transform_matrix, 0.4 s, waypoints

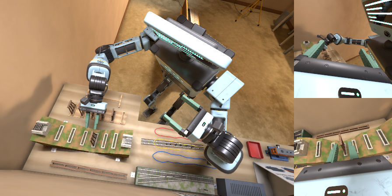R 679 -63 148, 63 52 -58, 64 -77 0, 30. L 421 163 392, 8 -99 -7, -99 -7 -8, 110. Base. Camera 694 196 837, -42 -25 -87, -72 68 15
right matrix: 0.443 0.642 0.626 0.679 0.370 -0.767 0.525 -0.063 0.817 -0.001 -0.577 0.148; gripper: 0.030
left matrix: -0.073 -0.994 0.076 0.421 -0.074 -0.071 -0.995 0.163 0.995 -0.078 -0.068 0.392; gripper: 0.110
base: 0.000 0.000 0.000

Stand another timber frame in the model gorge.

right matrix: 0.438 0.640 0.631 0.649 0.358 -0.768 0.530 -0.218 0.825 -0.006 -0.566 0.146
left matrix: -0.073 -0.994 0.076 0.421 -0.075 -0.071 -0.995 0.163 0.995 -0.078 -0.069 0.392
